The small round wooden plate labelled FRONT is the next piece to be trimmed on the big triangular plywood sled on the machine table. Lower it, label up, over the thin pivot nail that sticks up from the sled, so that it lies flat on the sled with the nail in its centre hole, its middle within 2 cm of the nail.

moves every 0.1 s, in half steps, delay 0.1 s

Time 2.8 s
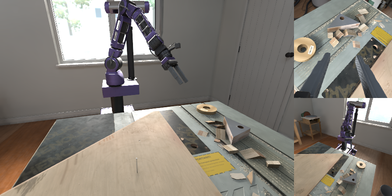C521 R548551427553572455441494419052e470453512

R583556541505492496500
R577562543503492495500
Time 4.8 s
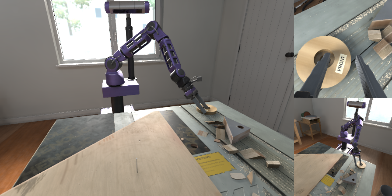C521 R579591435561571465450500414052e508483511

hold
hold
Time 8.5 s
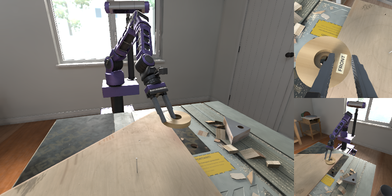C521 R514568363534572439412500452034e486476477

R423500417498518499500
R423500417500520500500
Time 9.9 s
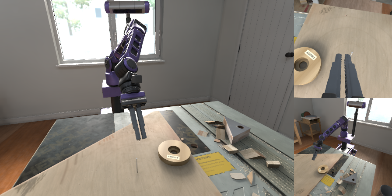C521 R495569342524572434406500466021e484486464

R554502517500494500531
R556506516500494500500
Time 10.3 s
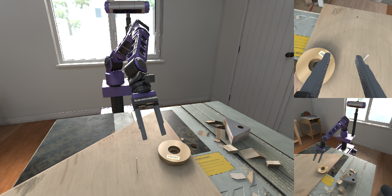C521 R507570345526572435407500462052e488487466

R534540511500496500500
R522550507500496500500e507520490
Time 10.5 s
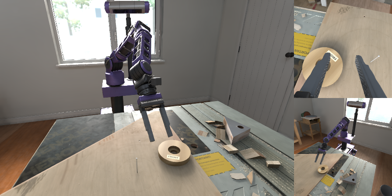C521 R511574347527572436408500461052e489489466

R511556502e503524485
R506554502e501524484
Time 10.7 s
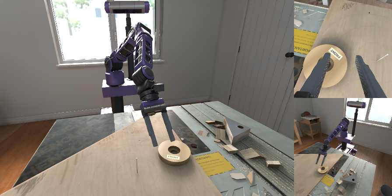C521 R512580347528572436408500460052e489491464

R502544501e500518486
R502534501e501514488
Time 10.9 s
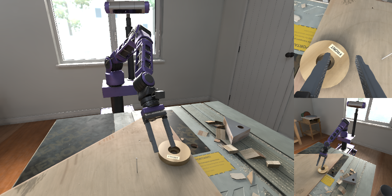C521 R513585347528572436408500460052e489493463

R498522499e500510493
R500512500
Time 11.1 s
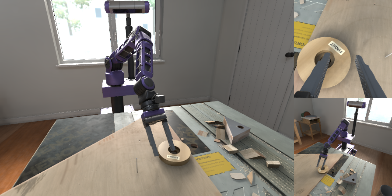C521 R512588347528572436408500460052e489495462

hold
hold
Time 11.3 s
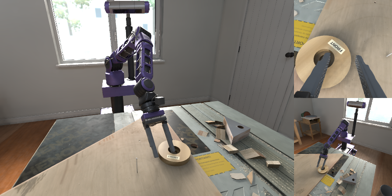C521 R512588347528572436408500460052e489495462

R500500500500500500460
R500500500500500500460
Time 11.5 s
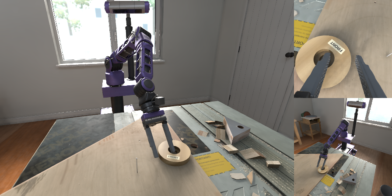C521 R512588347528572436408500460047e489495462

R500500500500500500460
R500500500500500500465
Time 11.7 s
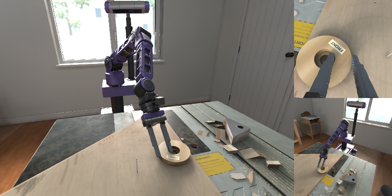C521 R512588347528571436408500460034e489495462

hold
hold
R500484500
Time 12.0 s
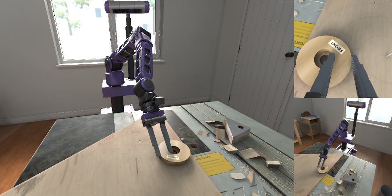C521 R512588347528571436408501460034e489495461

R500464500
R500442500
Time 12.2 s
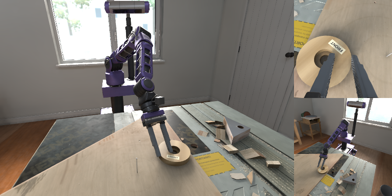C521 R512586347528572436408500460033e489493463

R500432500
R500434500
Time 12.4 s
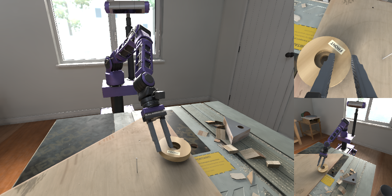C521 R512580347528572436408500460033e489490465

R502444501
R500468500
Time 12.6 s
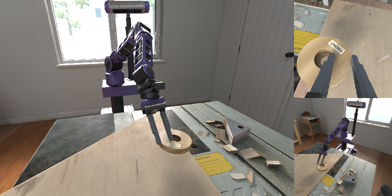C521 R513573347528572436408500460033e489488467

R498488499
hold
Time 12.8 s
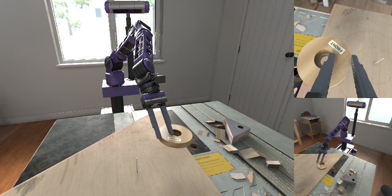C521 R512570347528572436408500460033e489487467

hold
R483494489498502499500
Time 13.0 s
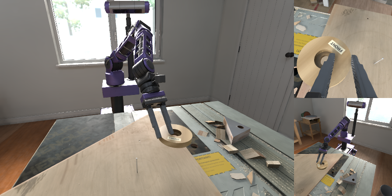C521 R512570347528572436408500460033e489487467

R464490478498506499500e494504491
R443488466500510500500
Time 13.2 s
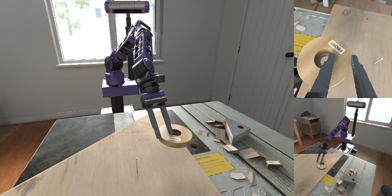C521 R510569345528571435408500461033e488487466

R431494459500512500500
R423496453500512500500
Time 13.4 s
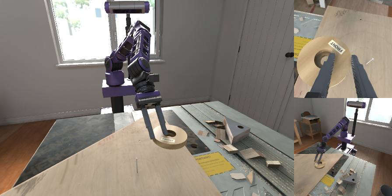C521 R504568342525571434406500465033e486489464

R423498453500512500500
R430502457500512500500
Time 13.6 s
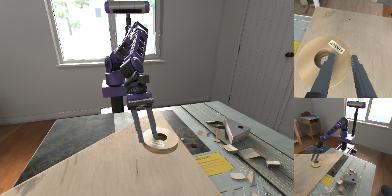C521 R495568337522571434405500469033e484491460

R436504462498510499500
R451504472498508499500
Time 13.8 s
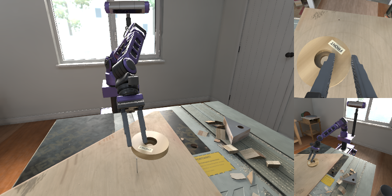C521 R488568332519571433404500473033e481492457

R465504481500506500500
R483502489
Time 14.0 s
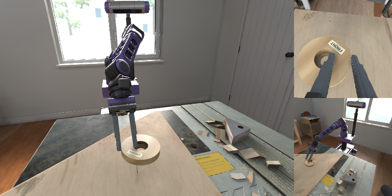C521 R483569330517571432403500476033e480494455

R493500496500502500500
hold
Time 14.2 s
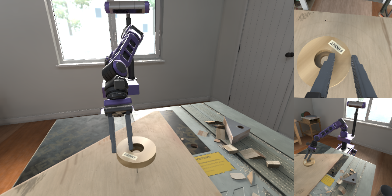C521 R481569329517571432403500476033e479494455

hold
R499508502
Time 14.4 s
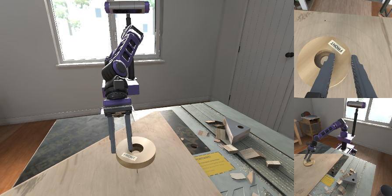C521 R481569329516571432403500477033e479494455

R498516503
R498526503e504512493
